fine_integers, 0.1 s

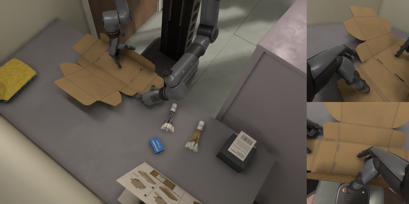R 445 15 44, -39 47 -79, 81 -22 -54, 71, tips 17 -12 122, 29 106 124, 6 44 75, -13 40 67. L 547 205 10, -26 -61 -74, -94 33 6, 71, tips 17 15 121, 29 -101 125, 6 -44 75, -13 -40 67. Base. Camera 1023 600 1146, -37 -26 -89, -59 81 1
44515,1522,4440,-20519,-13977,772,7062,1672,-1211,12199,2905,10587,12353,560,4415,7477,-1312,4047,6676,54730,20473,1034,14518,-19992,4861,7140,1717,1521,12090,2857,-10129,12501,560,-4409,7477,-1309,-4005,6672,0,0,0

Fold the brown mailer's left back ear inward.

44561,1335,3394,-20658,-13892,943,5473,1571,-109,12399,2998,11021,12176,560,4419,7450,-1306,4048,6669,52530,18675,2781,14551,-19992,4934,6878,1654,1247,12179,2885,-10600,12310,560,-4413,7449,-1300,-4007,6663,1,0,2
